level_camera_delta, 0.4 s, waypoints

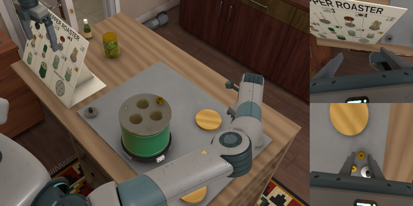R 326 1014 753, 0 100 0, 83 0 55, 41. L -451 758 998, 0 100 0, 84 0 -54, 128. Base. Camera 1056, -1 75 66, 100 1 0

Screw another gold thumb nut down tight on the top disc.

R500518500500501500500 L499500500 B500500500
